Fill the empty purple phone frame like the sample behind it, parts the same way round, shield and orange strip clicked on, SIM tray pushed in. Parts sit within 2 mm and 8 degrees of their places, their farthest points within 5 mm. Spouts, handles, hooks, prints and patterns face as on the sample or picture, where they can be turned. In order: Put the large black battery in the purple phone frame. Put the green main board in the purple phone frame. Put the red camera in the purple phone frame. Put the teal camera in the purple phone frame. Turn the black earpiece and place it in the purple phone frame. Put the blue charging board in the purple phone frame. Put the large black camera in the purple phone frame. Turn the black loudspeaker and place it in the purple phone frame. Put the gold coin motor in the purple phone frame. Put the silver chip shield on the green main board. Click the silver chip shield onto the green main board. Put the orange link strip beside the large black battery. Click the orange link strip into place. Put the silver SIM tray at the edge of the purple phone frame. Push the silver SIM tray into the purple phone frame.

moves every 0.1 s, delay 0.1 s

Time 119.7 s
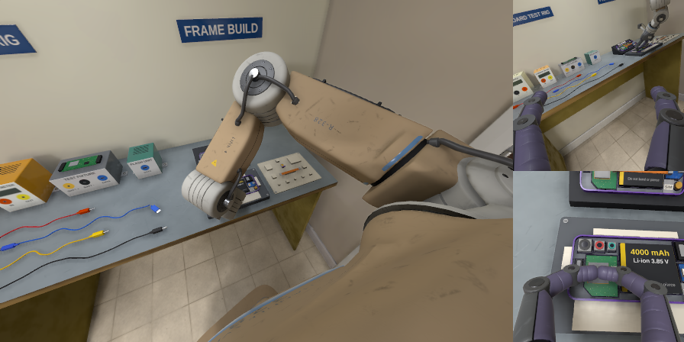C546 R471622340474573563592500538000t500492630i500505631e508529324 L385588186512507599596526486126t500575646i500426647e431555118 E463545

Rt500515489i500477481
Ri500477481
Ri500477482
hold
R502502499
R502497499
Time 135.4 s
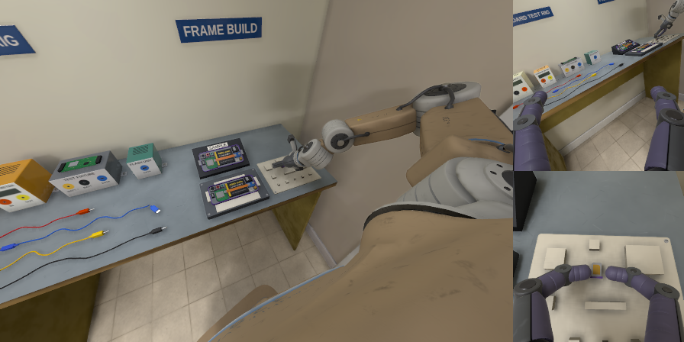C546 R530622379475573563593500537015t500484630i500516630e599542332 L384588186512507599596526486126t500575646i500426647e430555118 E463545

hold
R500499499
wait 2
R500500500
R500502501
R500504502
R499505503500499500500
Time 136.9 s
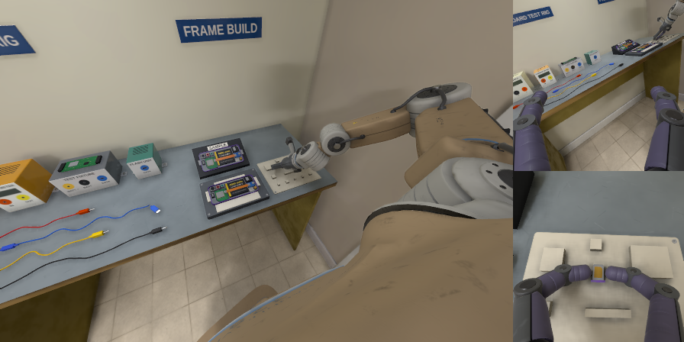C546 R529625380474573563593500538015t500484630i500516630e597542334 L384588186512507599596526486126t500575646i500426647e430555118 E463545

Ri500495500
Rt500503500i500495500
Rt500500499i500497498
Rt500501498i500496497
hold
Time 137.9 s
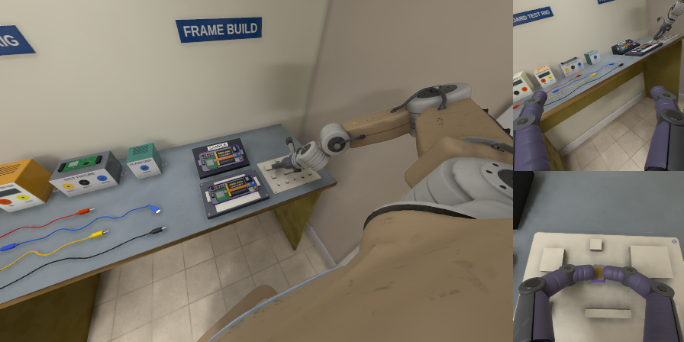C546 R530625380474573563593500538007t500488630i500512631e597542333 L384588186512507599596526486126t500575646i500426647e430555118 E463545

R500490498
R497489494
R491488487500499500500
R485488479
R479490469
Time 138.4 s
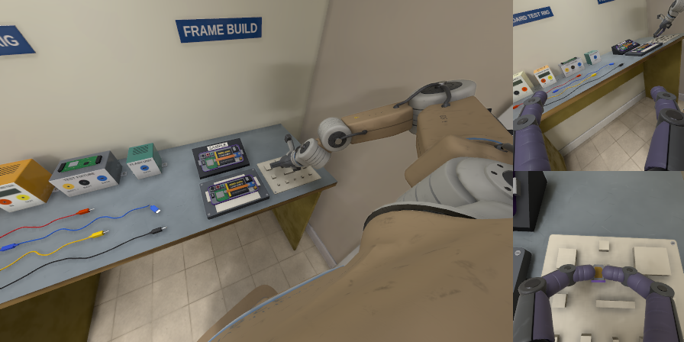C546 R527620376474573563592500539007t500488630i500512631e597541334 L384588186512507599596526486126t500575646i500426647e429555118 E463545

R474492463e451489523
R472495460500499500500e430484526
R472497461
R474499464e393483508
R475500467500500500500e384476488 Le500498500
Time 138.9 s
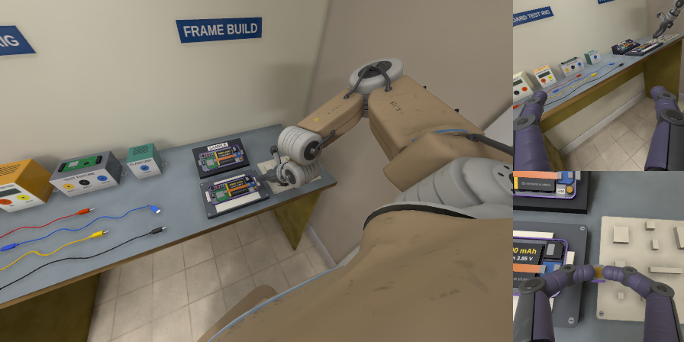C546 R512617356472573562592501540007t500488630i500512631e567535344 L384589186512507599596526486126t500575646i500426647e430555118 E463546

R479502469e389474469
R484503474e410484460
R486503478501500499500e433494461
R492506485e460502473
R496506491e479501484
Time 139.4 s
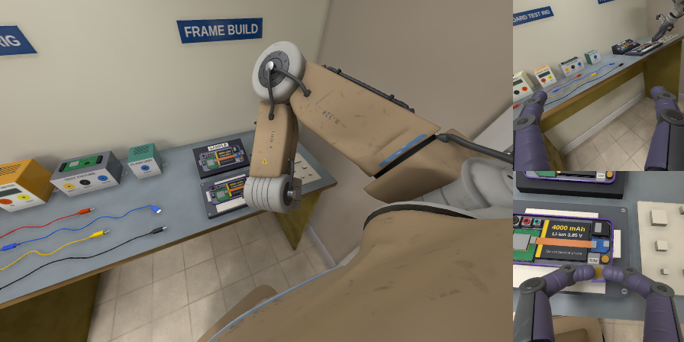C546 R502619342471573562591501542007t500488630i500512631e516527330 L384589186512507599596525486126t500575646i500426647e431555118 E463545

hold
hold
hold
hold
R501499499500500500500
hold
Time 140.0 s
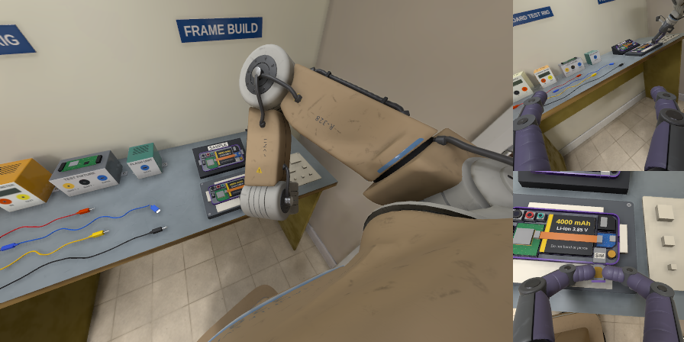C546 R501620340472573562591500541007t500488630i500512631e511527326 L384588186512507599596526486126t500575646i500426647e430554118 E463545

R502500500
R502502501500501500500e496499496
R501504501500502500500
R501504500500502500500
R501504499500502500500
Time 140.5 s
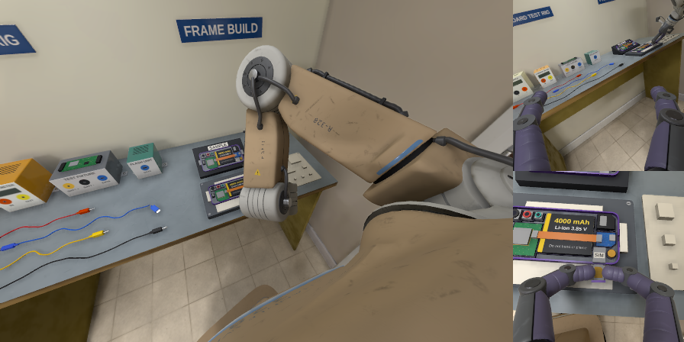C546 R501621341473573563592500540007t500488630i500512631e509527325 L384588186512507599596526486126t500575646i500426647e430554118 E463545

R501502500
R501501500
Rt500502499i500494496
hold
hold
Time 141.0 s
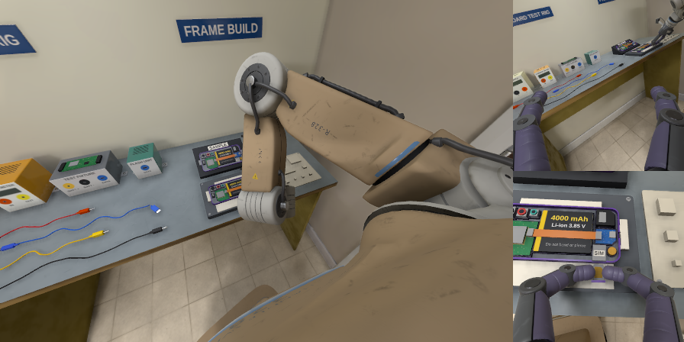C546 R501623341474573563592500538007t500488630i500512631e509529324 L384588186512507599596526486126t500575646i500426647e430554118 E463545

R501499501
R500499503
R499499504
R500499504i500496498
Rt500501500i500499500
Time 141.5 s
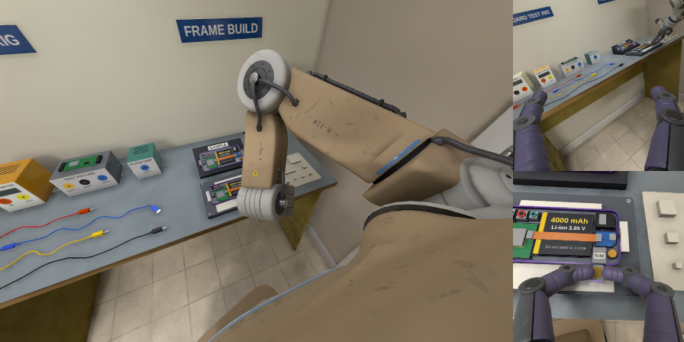C546 R500622342474573563592500538007t500487631i500511630e510528326 L384588186512507599596526486126t500575646i500426647e430554118 E463545

Rt500499500i500501500
Rt500496500i500503500
hold
hold
hold
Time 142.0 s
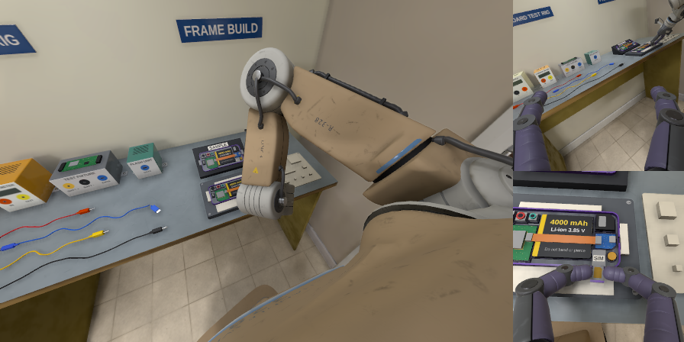C546 R500622342474573563592500538012t500484631i500513630e511528327 L384588186512507599596526486126t500575646i500426647e430554118 E463545

Ri500501500
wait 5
R502499500
hold
hold
hold
R502498498
R503497495499500500500
R505497490497500499500t500501500e497492496
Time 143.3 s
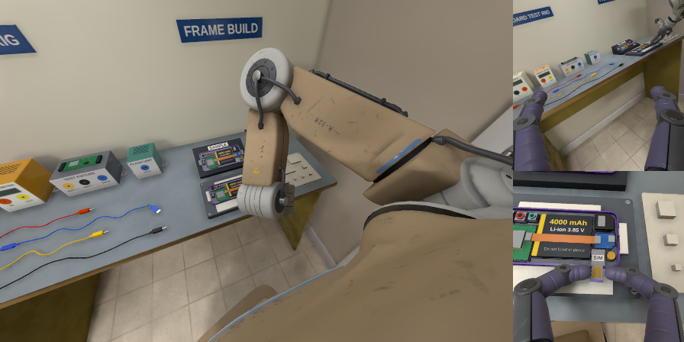C546 R501622342474573563592500538015t500483631i500515631e511528326 L384588186512507599596526486126t500575646i500426647e430554118 E463545

R507499487494501497500e505488502
R507500489489501495500e529484518
R504500493486500494500t500505499i500495500e553485533
R501499497484500494500e561492533
R500499500484500495500t500505500i500495500e559501527
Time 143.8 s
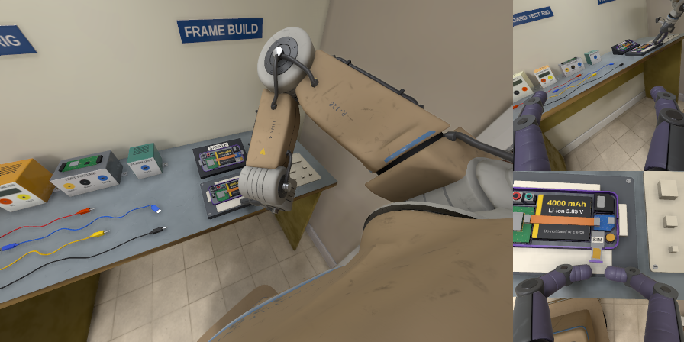C546 R503623337480583552593499537012t500486630i500514631e522522333 L384588186513507599596526486126t500575646i500426647e431554118 E463545

R500499501485499495500t500503500i500495500e549505519
R500499502485499494500t500503500i500495500e539507513
R501499502485500494500t500504500i500495500
R501499501485500495500t500504500
R500499501485500495500t500501499i500497498
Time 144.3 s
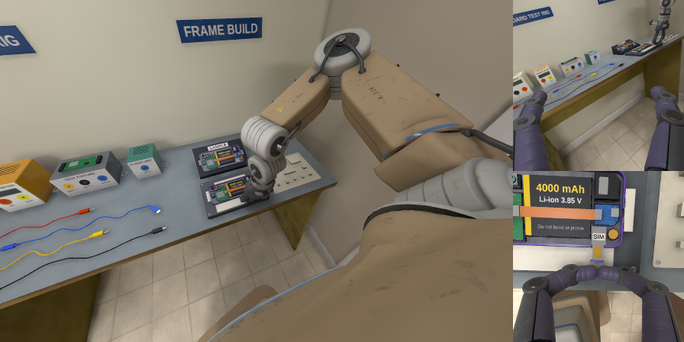C546 R503623336490596525593499537000t500492630i500506631e545524342 L384588186513507599596526486126t500575646i500426647e430554118 E463545

R501499502485500494500t500502498i500495497
R501500501487500495500
R501499501491500497500
R500499502i500496498
R499499504
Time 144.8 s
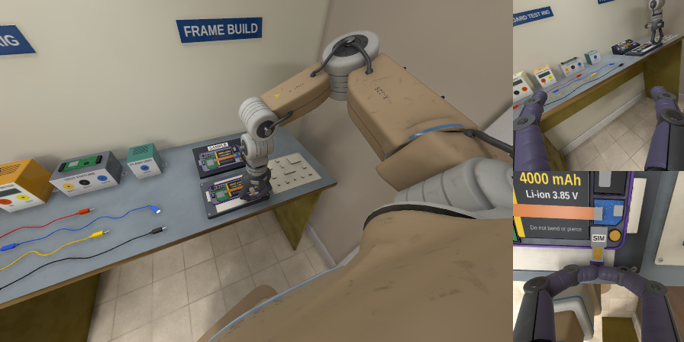C546 R503623336499600501593500538000t500493630i500505631e548525343 L384588186512507599596526486126t500575646i500426647e430554118 E463545

R499499505
R499499507t500505497i500490495
R498500508t500510494i500484490
R498500507t500512491i500481486
R499500506t500512492
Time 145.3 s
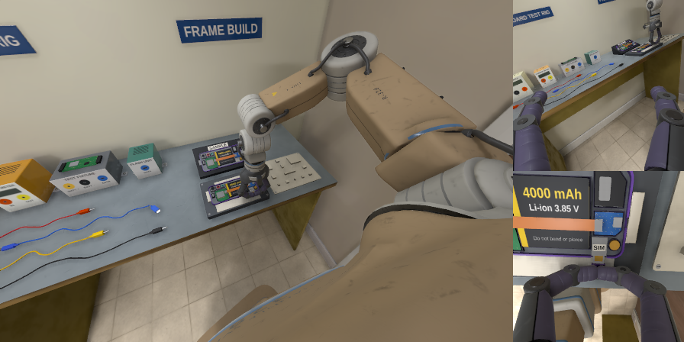C546 R501623339499600500593501538000t500493630i500504630e547525343 L384588186512507599596526486126t500575646i500426647e430554118 E463545

R500499505
R500499504i500482487
hold
R501500502
hold
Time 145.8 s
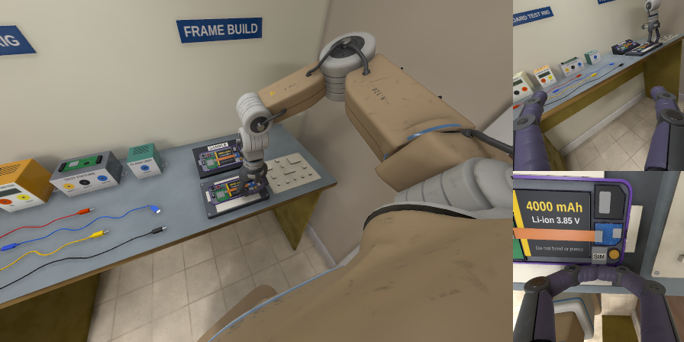C546 R500623341499600500593501538000t500493629i500504630e547525343 L384588186512507599596526486126t500575646i500426647e430554118 E463545

hold
R502499499
R504499497
R504497496503500501500t500504496i500492493
R503494496508500503500t500490501i500510499
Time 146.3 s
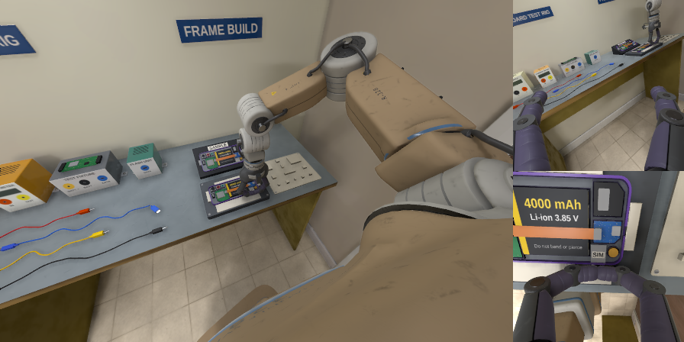C546 R501623340499600501593500538000t500493629i500504630e547525343 L384588186513507599596526486126t500575646i500426647e430554117 E463545

R502491496513501505500t500481501i500522501
R502487495516501506500t500480502i500523502
R502483495516500506500
R501481495517500507500t500495500
R500484496516500507500e479485491
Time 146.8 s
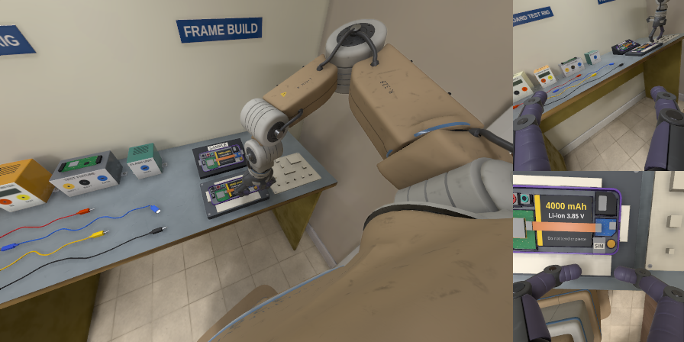C546 R501617339489596527593500537038t500472631i500526631e548521342 L384588186512507599596526486126t500575646i500426647e430554118 E463545

R500486497516500506500e471487489
R500489497513500505500e470492489
R500493498510500504500e471493488
Re482493491
R501499500502500501500
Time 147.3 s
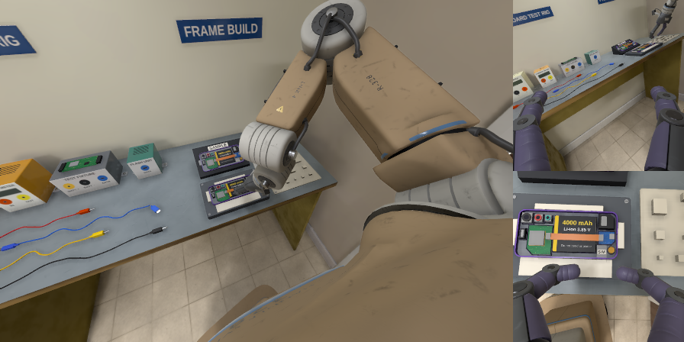C546 R500611338480585549593500537040t500471631i500528631e535515337 L384588186512507599596526486126t500575646i500426647e430554118 E463545

hold
hold
hold
hold
hold
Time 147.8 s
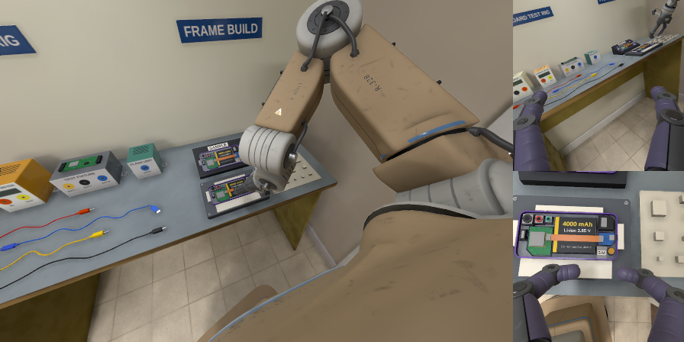C546 R500611338480585549593500537040t500471631i500528631e533514335 L384588186512507599596526486126t500575646i500426647e430554118 E463545

hold
hold
hold
hold
hold
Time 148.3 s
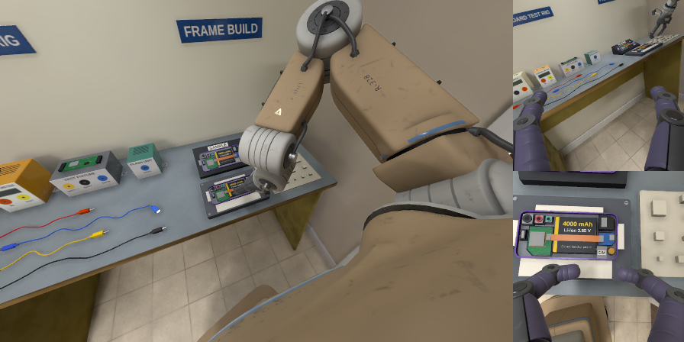C546 R500611338480585549593500537040t500471631i500528631e533514335 L384588186512507599596526486126t500575646i500426647e430554118 E463545

done
